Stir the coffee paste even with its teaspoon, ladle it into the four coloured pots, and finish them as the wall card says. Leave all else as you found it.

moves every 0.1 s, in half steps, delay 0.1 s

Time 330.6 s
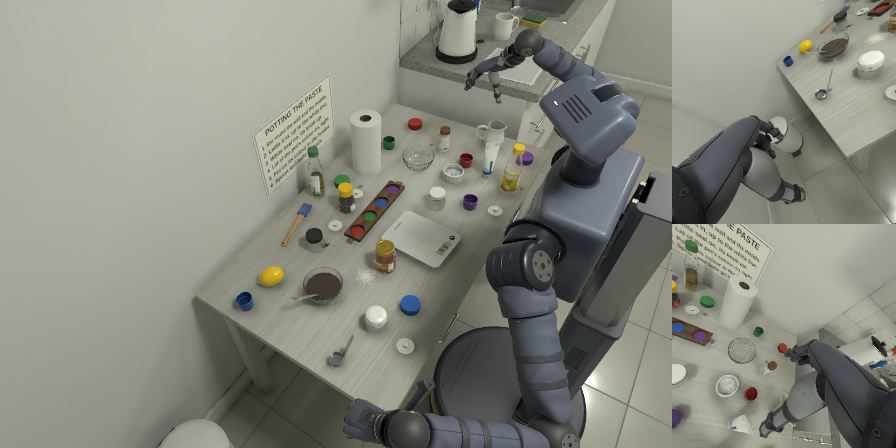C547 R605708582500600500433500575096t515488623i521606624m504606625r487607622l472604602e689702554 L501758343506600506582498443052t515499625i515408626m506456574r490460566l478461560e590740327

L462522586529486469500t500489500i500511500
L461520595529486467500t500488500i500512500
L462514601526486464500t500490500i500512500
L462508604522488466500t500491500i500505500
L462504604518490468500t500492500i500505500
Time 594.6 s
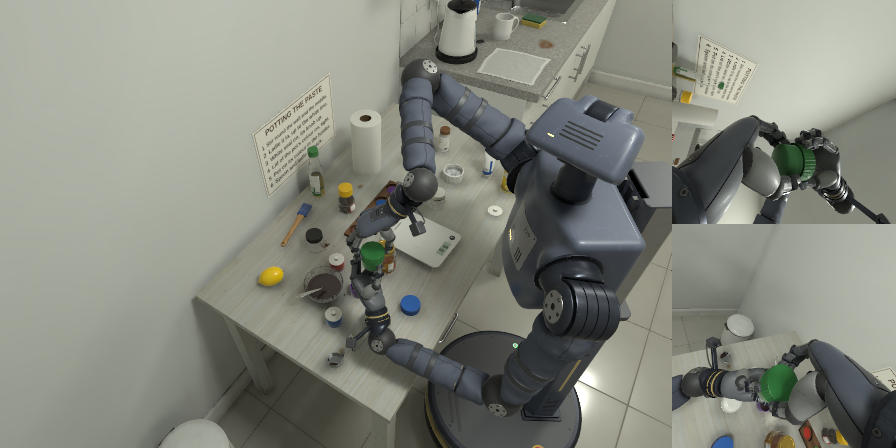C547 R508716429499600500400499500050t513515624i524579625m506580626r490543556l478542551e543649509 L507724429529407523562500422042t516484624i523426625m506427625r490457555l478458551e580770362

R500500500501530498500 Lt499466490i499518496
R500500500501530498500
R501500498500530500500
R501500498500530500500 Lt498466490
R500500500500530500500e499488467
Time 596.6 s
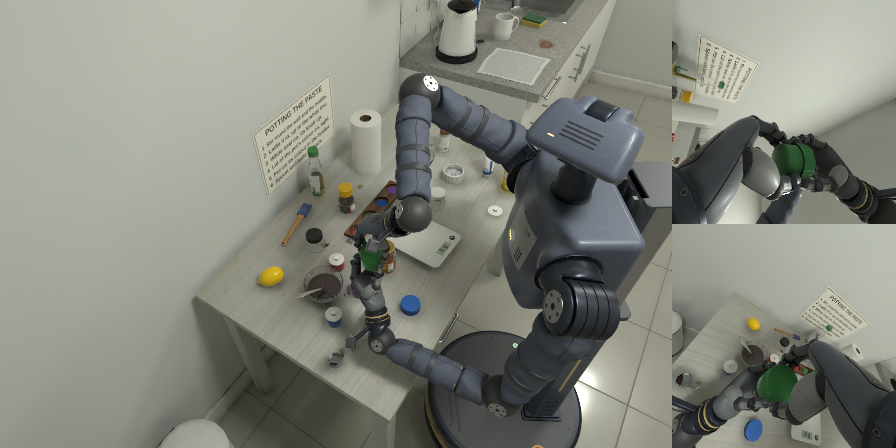C547 R508716429500600501433500574049t512514624i524578625m507580626r490543556l478542551e539646486 L507725429529407523562500421042t516484624i523426625m506427625r490457555l478458551e579770361

R502502501500514500500
R500500500500514500500t513536490
R500500500500512500500
R500502500500512500500
hold
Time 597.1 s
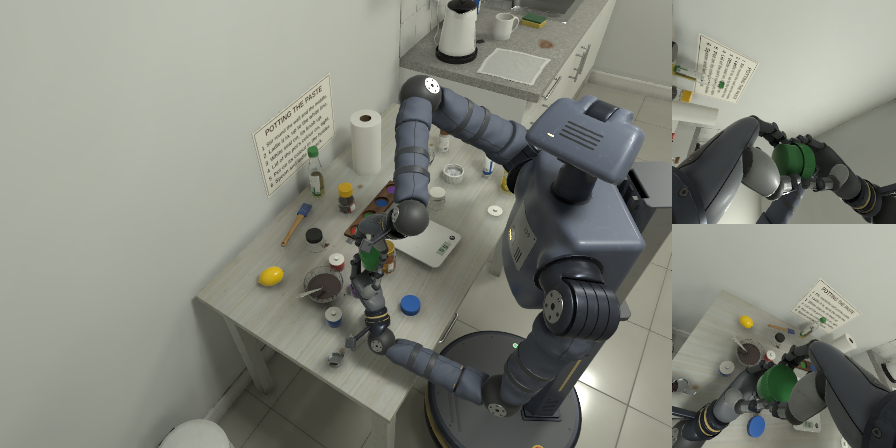C547 R508716429500600501440499580050t512514624i524578625m507580626r490543556l478542551e539645483 L507725429530407523561500421042t516483624i523426625m506427625r490457555l478458551e579770361

hold
R500500500498516499500t514536490 Lt493466490
R499500502498528499500
R500502500501532498500
R500502500501530498500
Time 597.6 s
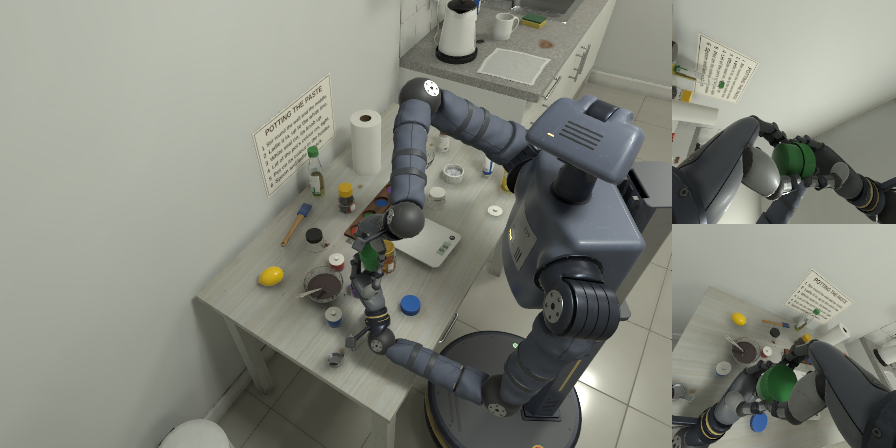C547 R508716429500600500451500587050t513514624i524578625m507579625r490543556l478542551e539646482 L507725429529407523561500421042t516483624i523426625m506427625r490457555l478458551e579770361

R500500500500520500500
hold
Lt492467490
hold
R500502500500506500500t514537489i496482496
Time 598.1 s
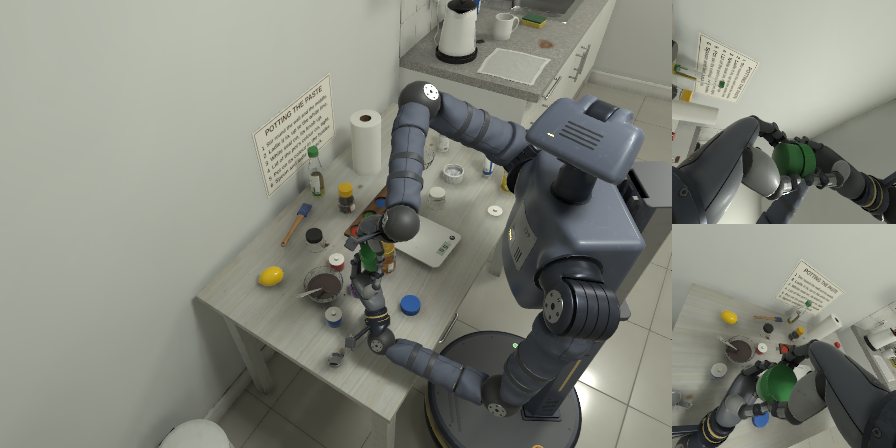C547 R508716429500600500459500591050t513514624i524578625m507579625r490543556l478542551e538647480 L507724429530407523561500421042t516483624i523426625m506427625r490457555l478458551e579770361

R500502500500520500500e504494484
R500500500500532500500e498506479 Lt491467490
R500500500501538498500e486524485
R500502500501538498500e479536492
R499502502500528500500t517537489i497482497
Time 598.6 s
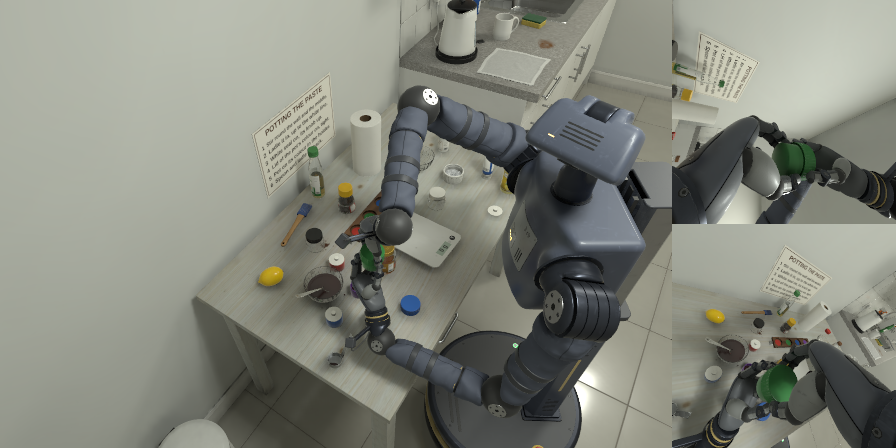C547 R508716429500600501477500597050t512514624i524578625m507579625r490543556l478542551e538648477 L507724429530407522561500421042t517483624i523426625m505427625r490457555l478458551e579770361

Lt490466490
Lt495467490
Rt511538489
Rt504537490m499485495 L500500500500500500500t502473492i499520494
Rt493537491i499484497m500490496 Lt515477493i498523494m500514496
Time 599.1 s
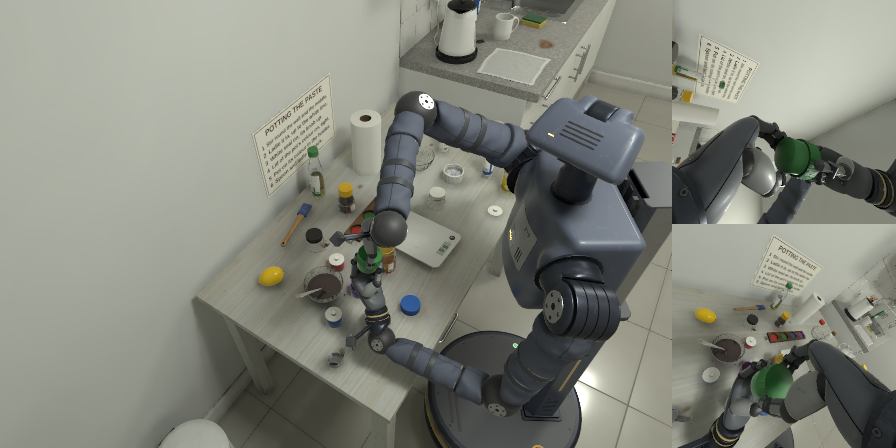C547 R508716428500600500485500599048t531512624i522577625m505573625r490543556l478542551e536651476 L508724430530407523562500421019t501466619i524427625m506436622r490457555l478458551e579770361

Rt490537491
Rt489537491 Li497522495
Rt489538490m501490496 Lt513479493i496524494m499510497
Rt489538490 Lt513479493i496525494
Lt513478492i496526492m499510496
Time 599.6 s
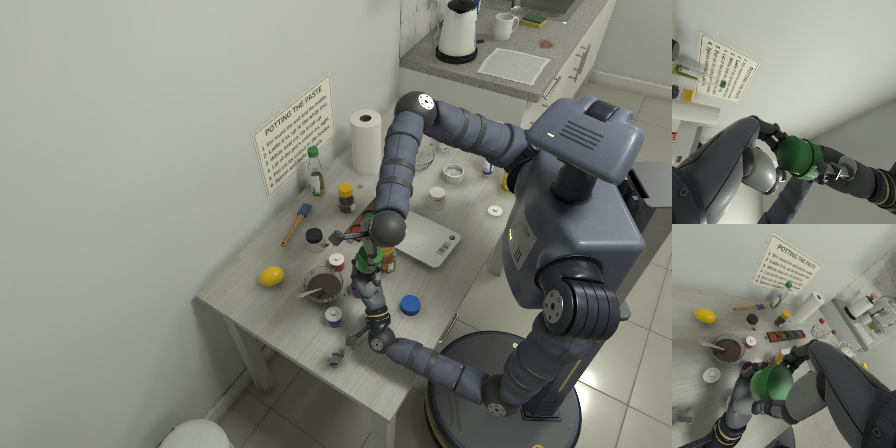C547 R508716428500600499486501599049t525512624i522577625m506574625r490543556l478542551e536651476 L508725430530407523561500421011t504463620i525429626m506444622r490457555l478458551e579770362

Rt491538490i499485497 Lt513482494i496523493m500506497r500500501l500500501
Lt509500501i497508498m501491502r500500503l500500503
Lt505523505i499490500m501478504r500502508l501502507
Ri499487498 Lt509534505i500481499m501472504r500502506l501502504
Lt511534503i500481499m500477502r500501503l500501502
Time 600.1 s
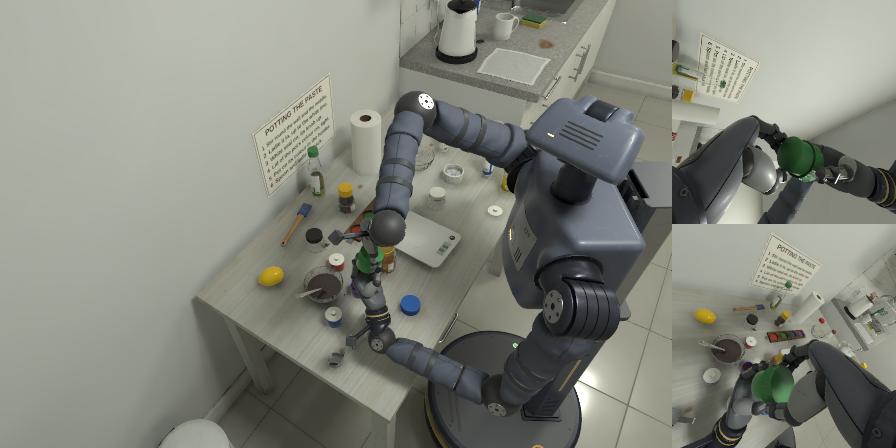C547 R508716429500600499487501599050t516512624i523577625m506577625r490543556l478542551e536651476 L508725430530407523561500421032t504474623i524424627m506430625r490459561l478460556e579770362

Rt500538490i499485497m500484495 L500500497t511523499m500485500r500500502l500500502
Lt504507499i500497499
Rt505536491i498484497 Lt501498500r500500502
L500502500t499495501i500501500r500500502l500500501
L498506499500498500500
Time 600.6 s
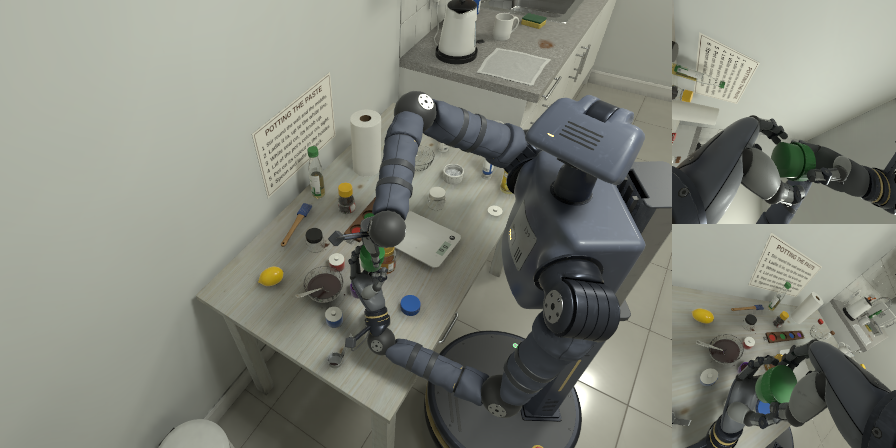C547 R508716429500600500486500599050t511514624i524578625m507579625r490543556l478542551e536651477 L507725429530407523561500421073t516498624i524410625m506410626r490459565l478460558e579770361

Rt506537491 L496512495500496500500
L493522493t500499500l501500501
L489532492
L487538491
L487540491
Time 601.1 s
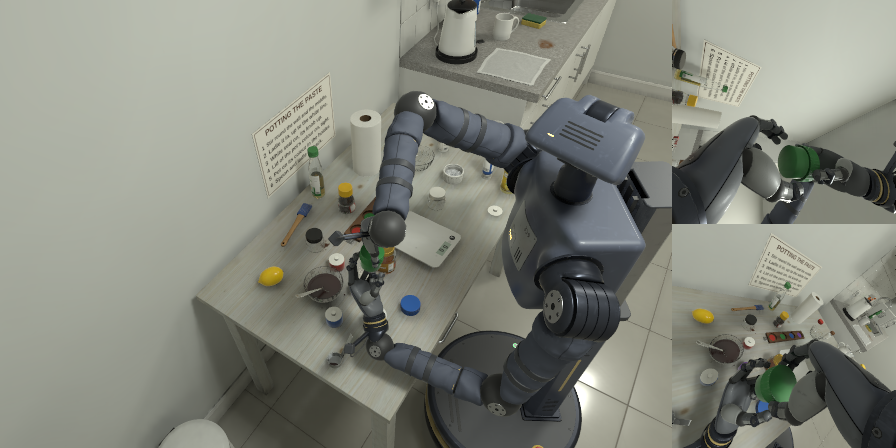C547 R508716429500600500486500599050t513514624i524578625m507579625r490543556l478542551e536651476 L505730428529407524563500422070t515496625i524411625m506410626r490459566l479460559e579770362

L489538492
L491530491
L495518494l500501500e500500517
Rt505536491i497483497 L499510494499498502500e505502514
L507504493494498508500
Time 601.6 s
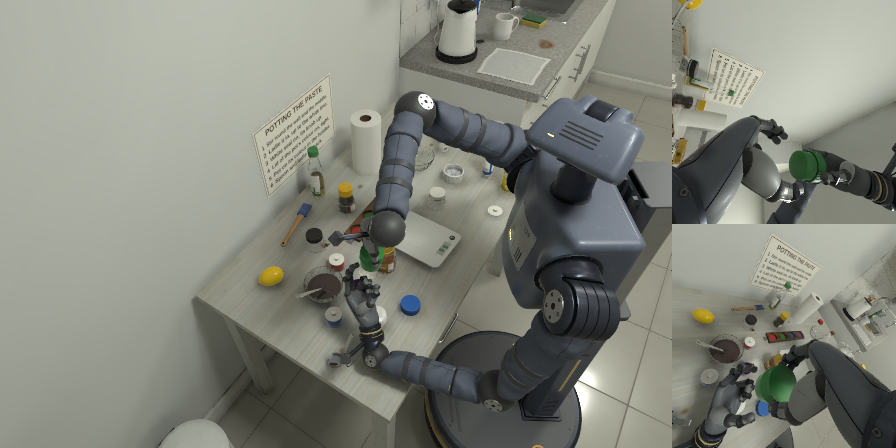C547 R508716429500600500486500599050t514514624i524578625m507579625r490543556l478542551e536651476 L503738426529407524563500422070t515496625i524411625m506410626r490459566l479461560e577770364

L517500480486494517500
L527496465477490528500
L538494451468486538500
L548492443460484545500e528496424
R502502504500496500500 L552492439453482548500e537490418
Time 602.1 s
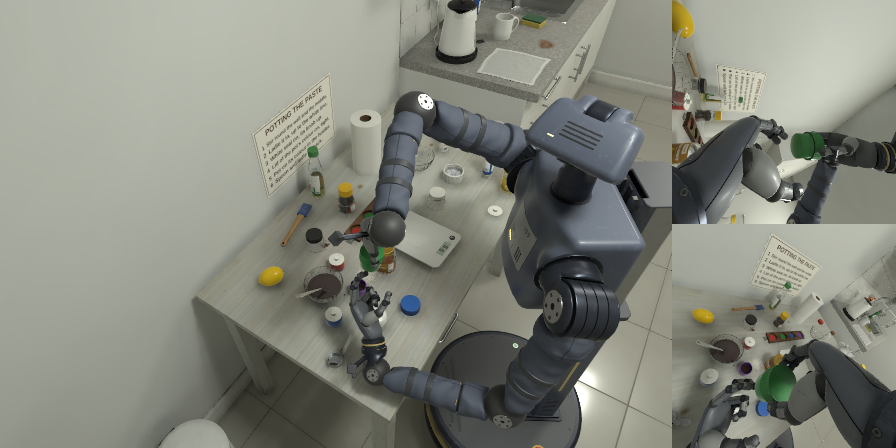C547 R508716429500600500486500599050t515514624i523578625m507579625r490543556l478542551e536651476 L510738418547423544569500428070t515496625i524411625m506410626r490459566l479461560e579769355

R502504514500490500500e505490514 L552492439452482547500
R501512533500480500500e513476529 L544490438450482545500
R501520553500464500500e513476557 L534490439448482544500
R502528573500450500500e514486587 L523488440447482543500
R502536590500440500500e516498611 L514488443446482540500
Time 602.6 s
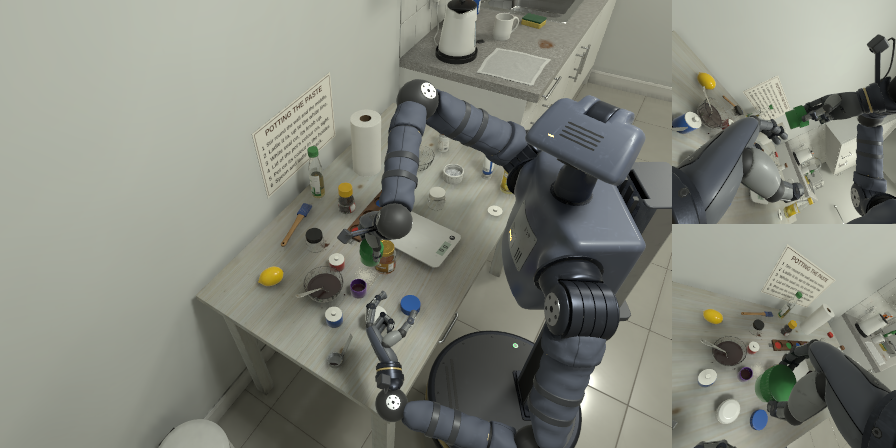C547 R508720437500600501466500594050t515514624i523578625m507579625r490543556l478542551e538648483 L522738403558476578580501440070t515496625i524411625m506410626r490459566l479461560e588763330

R501538597500436500500e525506626 L505488445446482537500
R503538598500434500500e531524638 L504488444443482535500
R503538598500432500500 L505490445441482534500
R503540598500432500500 L506490447441482531500
R503540598500434500500 L500490448440482528500
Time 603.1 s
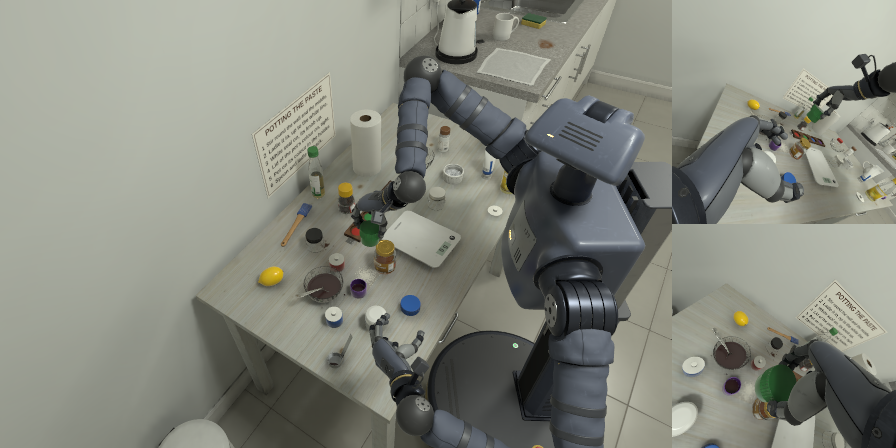C547 R508730463500600500419500558050t515514624i523578625m507579625r490543556l478542551e545652517 L523738388542537583589502454070t515496625i524411625m506410626r490459566l479461560e593745306

R504540597500434500500 L492490450438482527500
R503540596500432500500e616586633 L481492452437482526500
R504540597500432500500e633604620 L468494452436482523500
R501538597500434500500e634604592 L458502452439482520500e465422477
R501536594502438501500 L454514454441482517500e455462494
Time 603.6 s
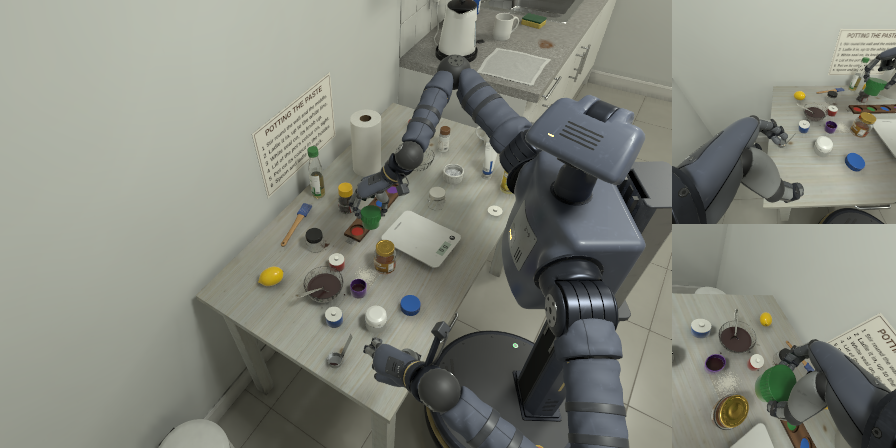C547 R510741488501600500400501500050t515514624i523578625m507579625r490543556l478542551e573672553 L517737373516584551595501469070t515496625i524411625m506410626r490459566l479461560e593718291

R501534587502442501500 L456524456442484515500e449504510
R501532580500444500500 L459528461450486511500
R499530576500446500500 L465532470457488508500
R499530576502446501500t502536490i499483497 L472530477465490507500
R501530577502446501500 L482522484476494505500
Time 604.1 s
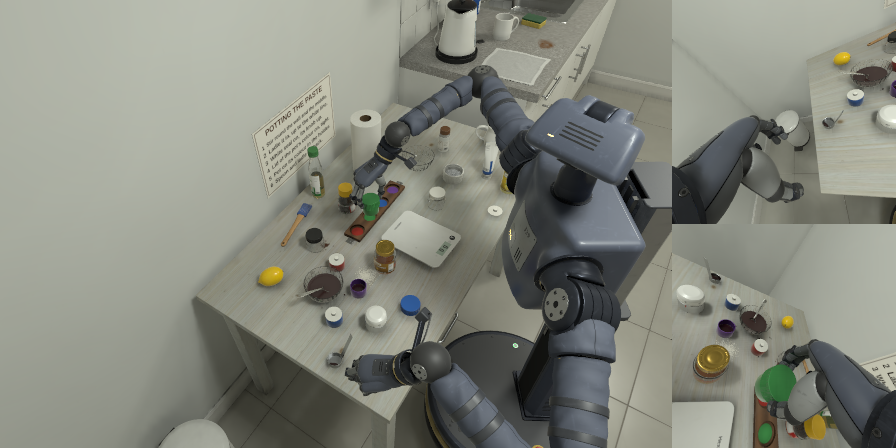C547 R510750510501600500413501451050t515514624i523578625m507579625r490543556l478542551e597687562 L506745362501599510598500481070t515496625i524411625m506410626r490459566l479461560e581718293

R502530576499446502500 L490514490485496504500
R502534576500446500500 L496508495492498501500
R502540576500444500500e474508496 Le498504503
R502540563499452502500
R500538544499466502500
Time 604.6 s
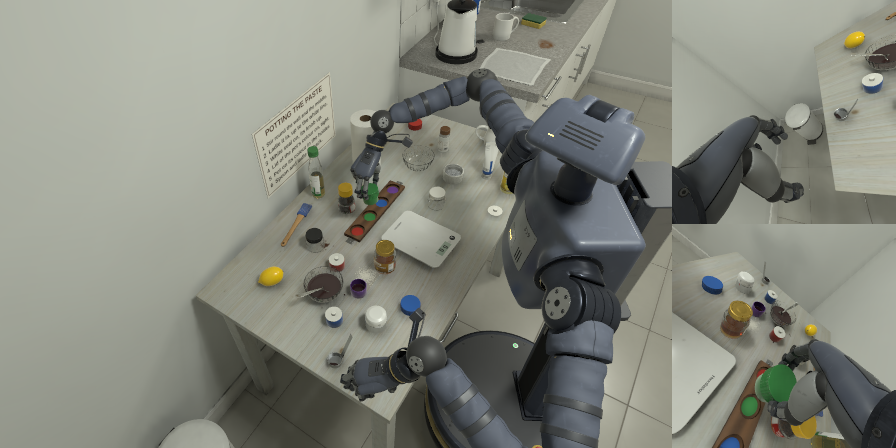C547 R510759530500600500446500416050t515514624i524578625m507579625r490543556l478542551e597689562 L504747360499600500599501484070t515496625i524411625m506410626r490459566l479461560e578721295

R499528522502482501500 L500500500
R501518508
R502508501
hold
hold
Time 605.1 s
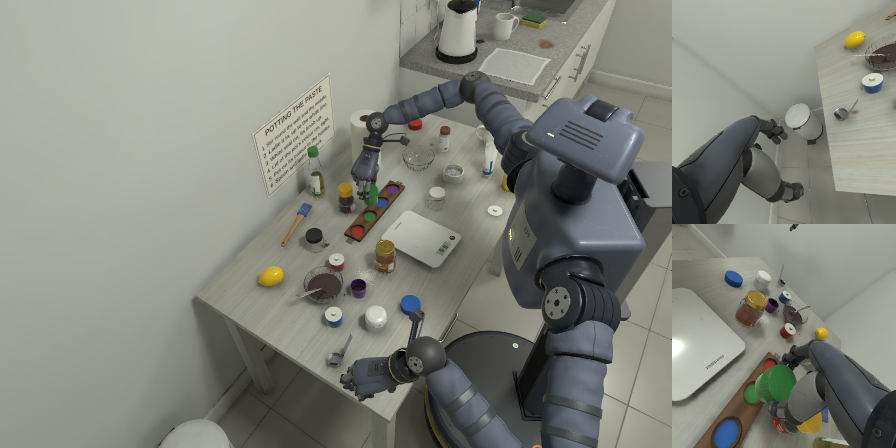C547 R510765535500600500456500410050t515514624i524578625m507579625r490543556l478542551e592691562 L504747360499600500599501484070t515496625i524411625m506410626r490459566l479461560e578721295

R500500500
hold
R500504500
R500512500
R500524500500498503500
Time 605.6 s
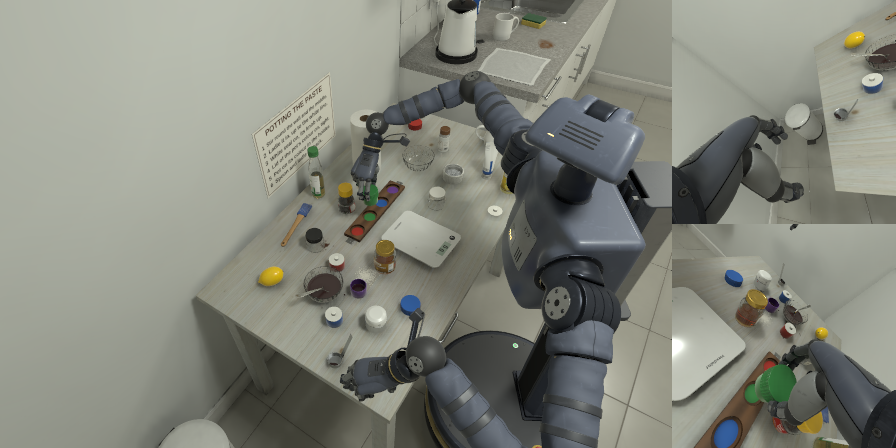C547 R510766535500600500455500410050t515514624i524578625m507579625r490543556l478542551e592691562 L504747360499600500599501484070t515496625i524411625m506410626r490459566l479461560e578721295

R498534499502498504500
R498544499502500504500
R498548499501502506500
R500548500501500506500
R500542500
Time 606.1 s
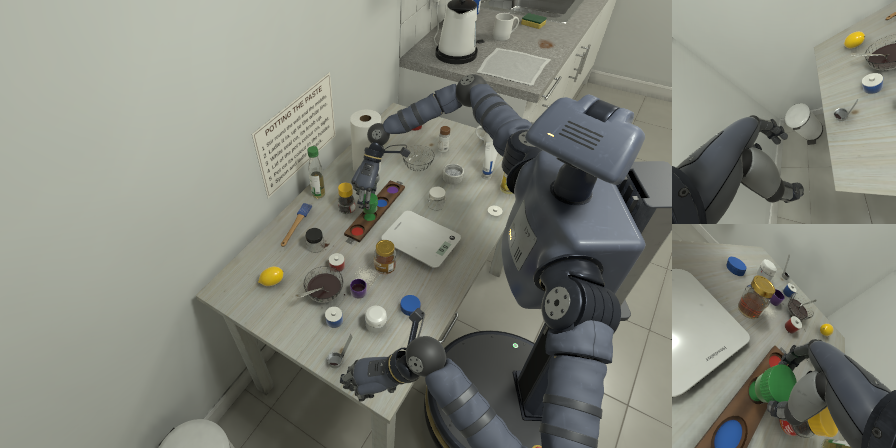C547 R510776535496600501456499410050t515514624i524578625m507579625r490543556l478542551e590693561 L504747360499600500599501484070t515496625i524411625m506410626r490459566l479461560e578721295

R499534502
R500526500
R500520500
R500514500
R500508500
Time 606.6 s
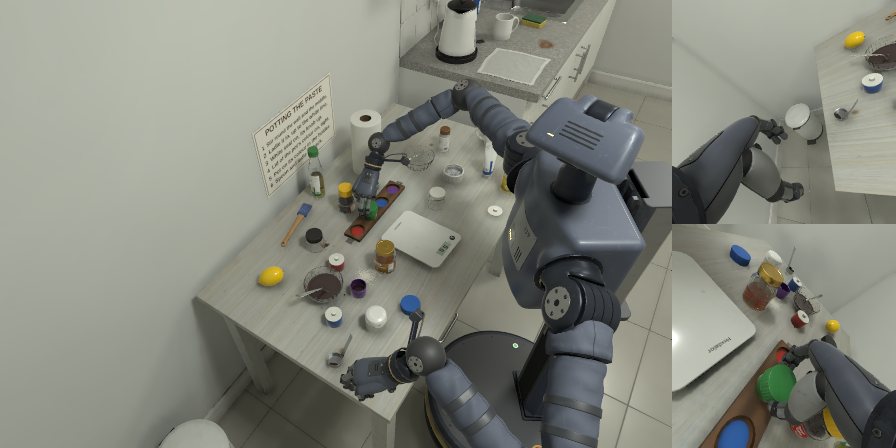C547 R510784535495600501456499410050t515514624i524578625m507579625r490543556l478542551e587695560 L504747360499600500599501484070t515496625i524411625m506410626r490459566l479461560e578721295

R500504500
Rt504536490
hold
hold
Rt502521497i499490499m500490498
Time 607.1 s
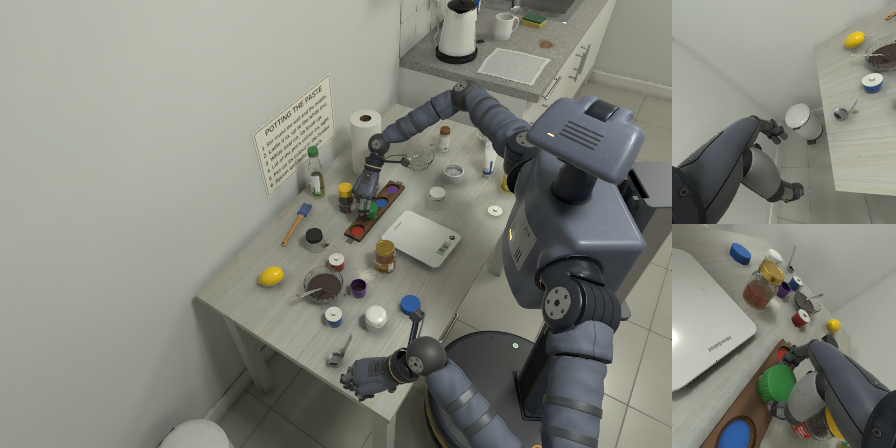C547 R510785535495600502456499410050t515514624i524578626m507579625r490543556l478542551e586696560 L504747360499600500599501484070t515496625i524411625m506410626r490459566l479461560e578721295

Rt500502500i500499500m500499500
Rt499499500i500501500m500501500
Rt499498500i500503500m500503500
Rt500497500i500503500m500503500
Rt500493500i500507500m500507500r500499502l500499501
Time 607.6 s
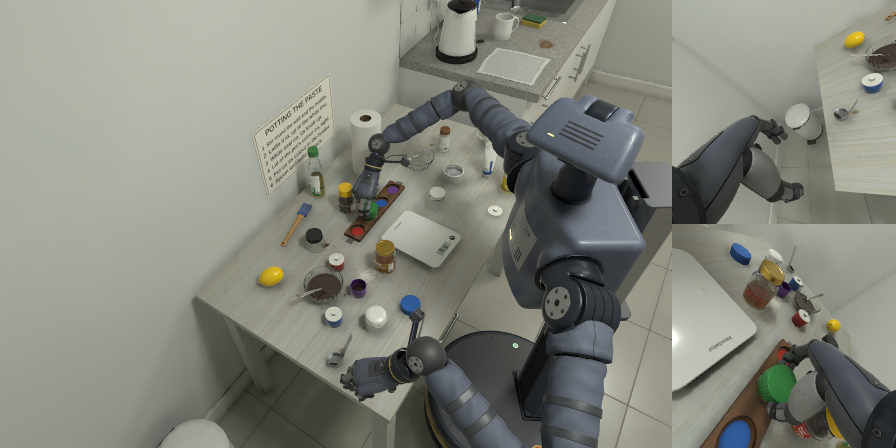C547 R510785535495600502456499410056t515511624i524581626m507581625r490543556l478542551e586696560 L504747360499600500599501484070t515496625i524411625m506410626r490459566l479461560e578721295

Rt500491500i500509500m500509500r500498504l500499504
Rt500495500i500506500m500505500r500497504l500499503
Rr500499505l501499505
Rt500501500m499500500l500500503
R501496498r500500502l500500503
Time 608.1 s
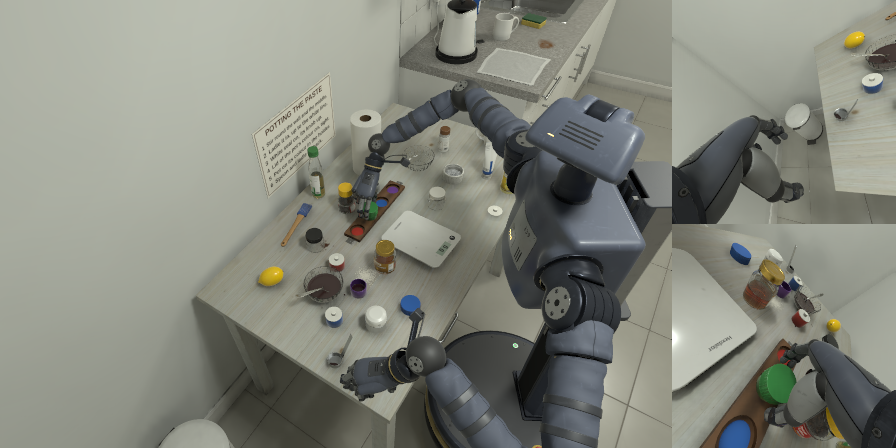C547 R510785535495600502456499410071t515503624i524590626m507589625r490540562l478540556e586696560 L504747360499600500599501484070t515496625i524411625m506410626r490459566l479461560e578721295

R501490498r500500502
R501480498r500500502e508486503
R501466496r500500502l501500501
R504454484500496500500r500500502
R510446465500490500500
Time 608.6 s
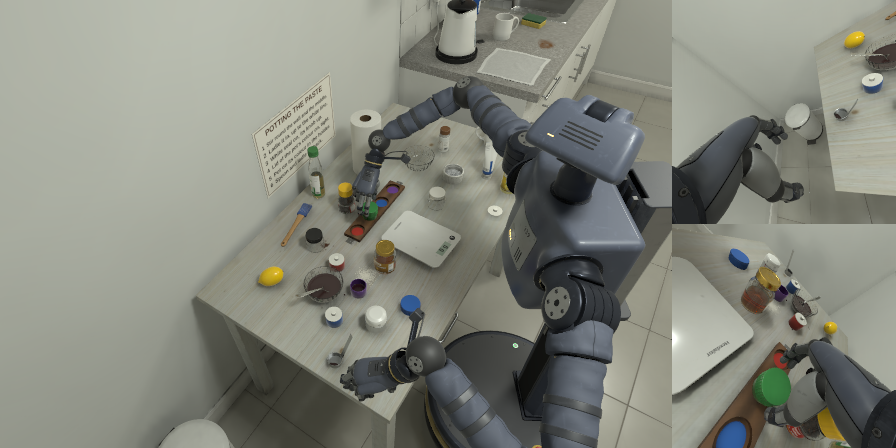C547 R510780534495600502456499410070t515504624i524590626m506589625r490540565l478540558e588694561 L504747360499600500599501484070t515496625i524411625m506410626r490459566l479461560e578722295

R514442446500484500500l500499501
R521446426501480498500
R524458412500476497500
R526472405500474497500e485490494
R527484401498474499500e474490491
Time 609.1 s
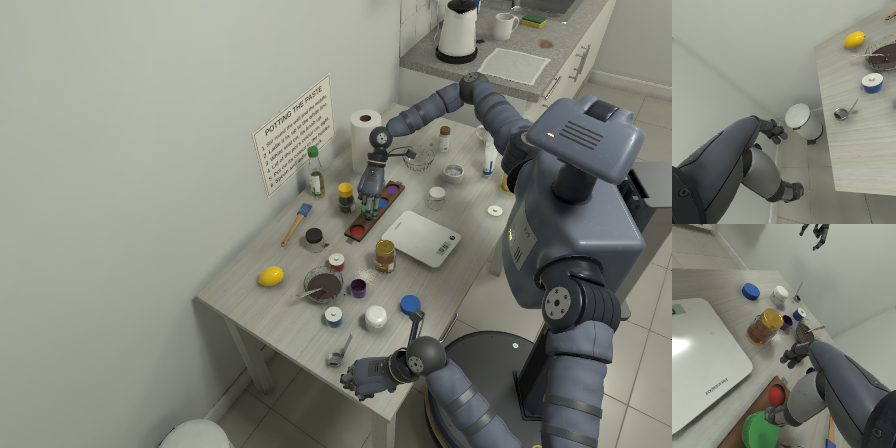C547 R515767516496600501473500404070t515504624i524590626m506589625r490540566l478539559e591691561 L504747360499600500599501484070t515496625i524411625m506410626r490459566l479461560e578722295

R528494399498472499500e465490490
R529498398500472497500e455490487
R529498395500472497500
R529500395500472497500
R530502396500472497500
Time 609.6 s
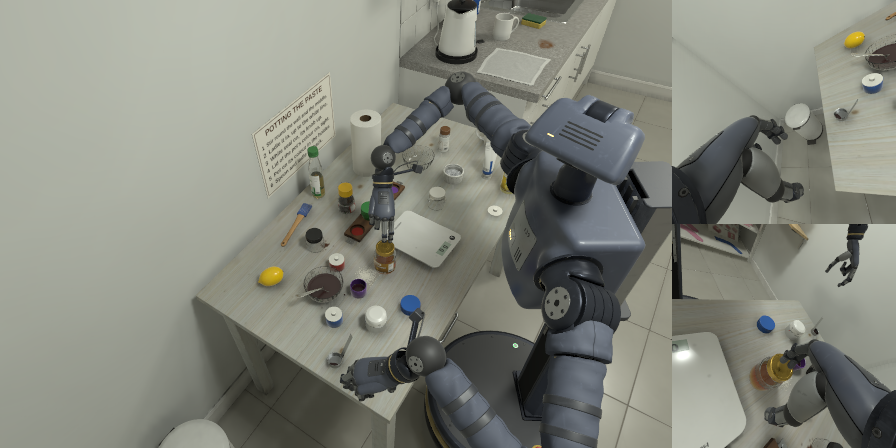C547 R522765489497600500498500400070t515504624i524590626m506589625r490540566l478539559e581688558 L504747360499600500599501484070t515496625i524411625m506410626r490459566l479461560e578722295

R528500397498472499500e429492466
R528500397498472499500e421488455
R529502398500472497500
R529506398501472498500
R529516402500474500500
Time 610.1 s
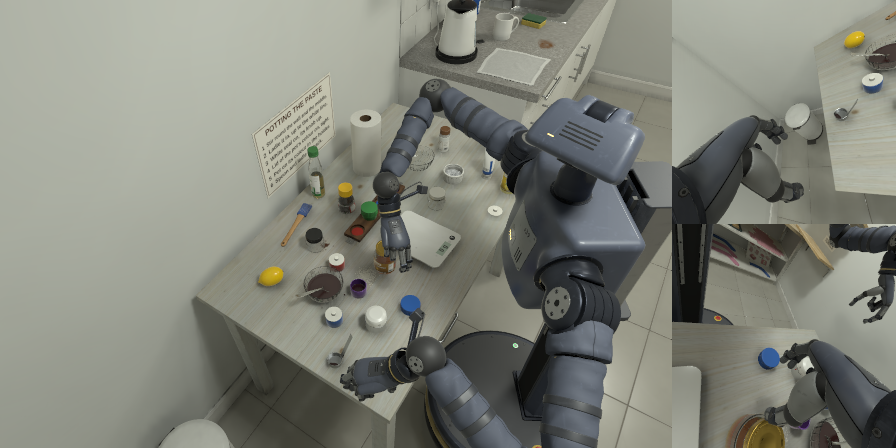C547 R530766461499600500524500403070t515504624i524590626m506589625r490540566l478539559e561687548 L504747360499600500599501484070t515496625i524411625m506410626r490459566l479461560e578722295

R526530413498476499500e429514434
R520540428498480499500e440518437 Le502504501
R513544448500486500500 Le501496498
R508540469500492500500
R507528487
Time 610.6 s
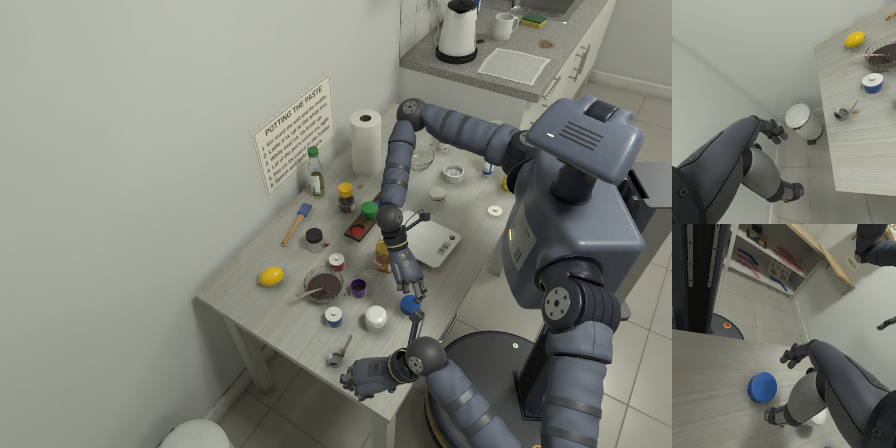C547 R535775442500600501541501409070t515504624i524590626m506589625r490540566l478539559e543690531 L504747359499600500599501484070t515496625i524411625m506410626r490459566l479461560e578722295

R501514498
R500506500
R500502500
hold
hold
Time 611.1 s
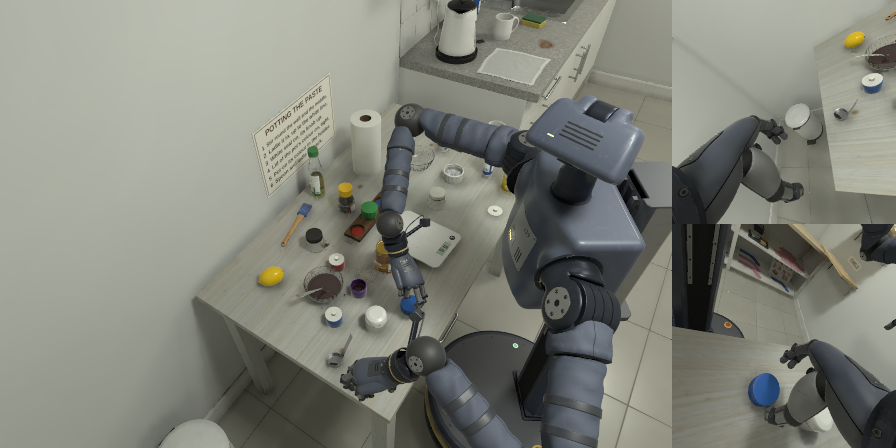C547 R536778441500600500542500409070t515504624i524590626m506589625r490540566l478539559e541693529 L504747360499600500599501484070t515496625i524411625m506410626r490459566l479461560e578721295

R500504500
R500512500
R498524499
R498534499500498500500
R497540500
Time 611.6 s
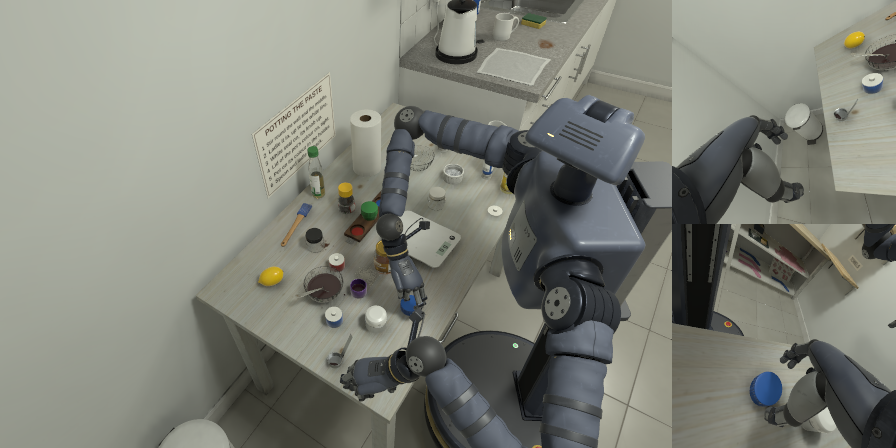C547 R535782441500600500542500409070t515504624i524590626m506589625r490540566l478539559e541695529 L504747360499600500599501484070t515496625i524411625m506410626r490459566l479461560e578721295

R499542502e497524493
R500540500e495520489
R500534500e497518493
R500522500e500512497
R500512500t500504500i499497500m500496500
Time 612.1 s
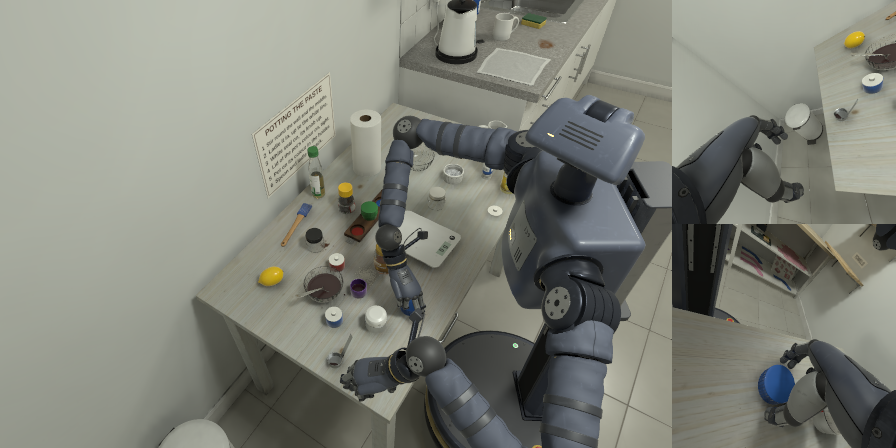C547 R535792441500600500542500409070t515504624i524590626m506589625r490540566l478539559e540702526 L504748360499600500599501484070t515496625i524411625m506410626r490459566l479461560e578721295

Rt500512500i499490500m500488500
Ri500490500m500488500
R500500500t500511500i500490500m500488500
Rt500499500i500500499m501500500
Rt501513498i499496499m500495498r500500499l501500499
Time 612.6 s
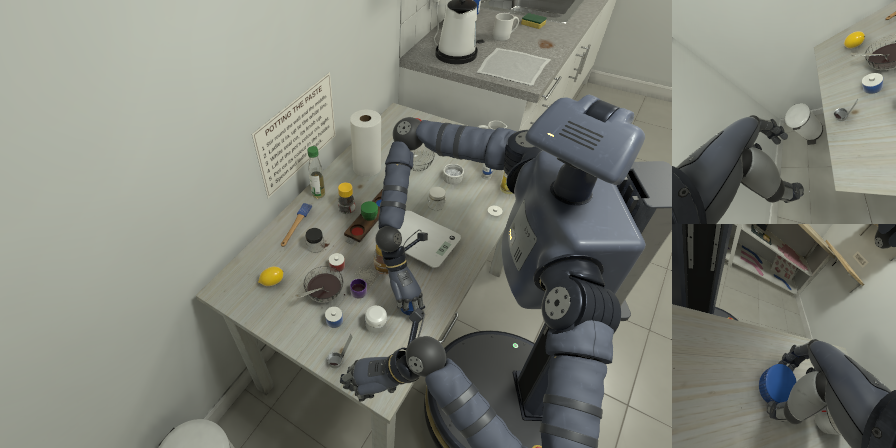C547 R535793441500600500542500409052t515512625i524580626m506578626r490540566l478539559e540703526 L504747360499600500599501484070t515496625i524411625m506410626r490459566l479461560e578721295

Rt502527495i499490499m500490497r500500497l501500497
Rt502535492i499485498m499484496
Rt502532492i499484497r500500497l501500497
R500492500t502534491i498481497m500480495r500500497
R500484500m500481495l501501498
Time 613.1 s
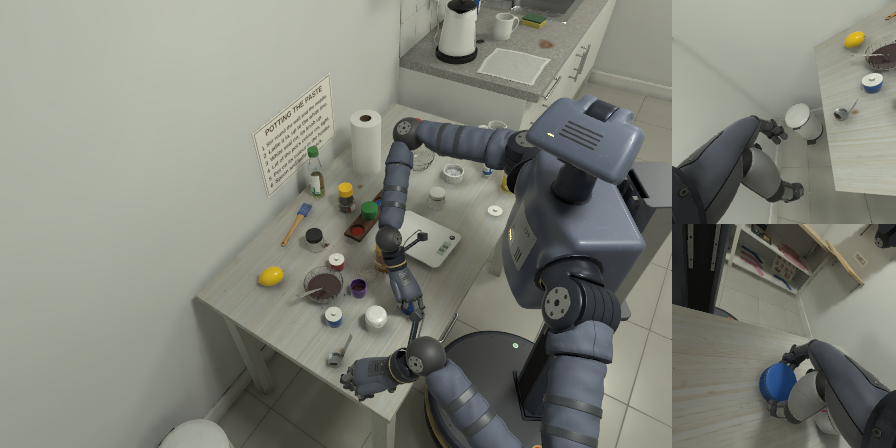C547 R535793441500600500542500409050t515515624i524580625m506579625r490540562l479539556e540703526 L504747360499600500599501484070t515496625i524411625m506410626r490459566l479461560e578721295

R497470500500502500500r500500497l500500498
R493456500500508500500
R478442496500518500500r500501497l500500498e503458512
R460434494500532500500e503450510
R438432490500548500500e503438507
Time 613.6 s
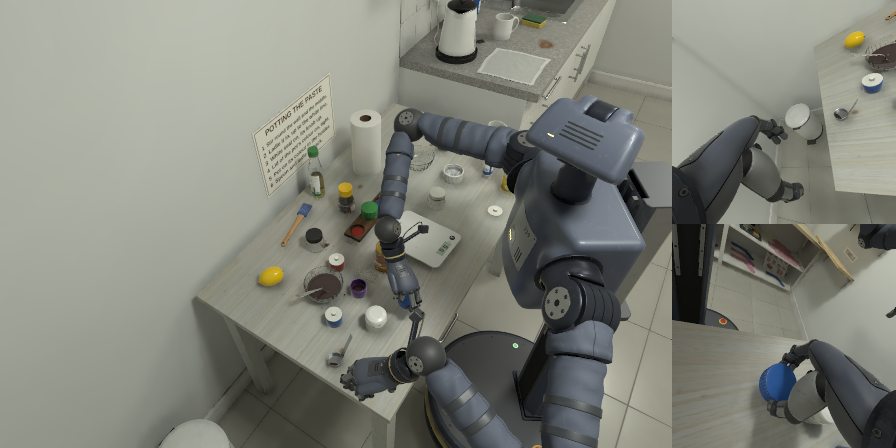C547 R532782440500600500534500406049t515515625i523580625m506578625r490540558l479540553e541697528 L504747360499600500599501484070t515496625i524411625m506410626r490459566l479461560e578721295

R423432487500560500500i499482497r499501499l500501499e500430497
R416436486500568500500e494420481
R415442488500570500500e495430479
R419454486499566502500r500501499l500501499
R425472488500562500500e487454463
